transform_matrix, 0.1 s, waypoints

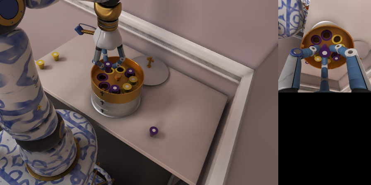R 368 23 197, 0 -1 -100, 99 -14 1, 29, tips 0 -22 146, 19 11 146, -20 11 146. Base. Camera -44 -277 664, 60 23 -77, 51 -85 14
matrix: 0.142 0.990 0.004 0.368 0.990 -0.142 -0.009 0.023 -0.009 0.005 -1.000 0.197; gripper: 0.029; thumb: 0.000 -0.022 0.146; index: 0.019 0.011 0.146; middle: -0.020 0.011 0.146
base: 0.000 0.000 0.000

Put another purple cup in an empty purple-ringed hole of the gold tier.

matrix: 0.200 0.980 0.004 0.368 0.980 -0.200 0.000 0.045 0.001 0.004 -1.000 0.157; gripper: 0.015; thumb: 0.000 -0.017 0.144; index: 0.013 0.006 0.144; middle: -0.014 0.008 0.143
base: 0.000 0.000 0.001
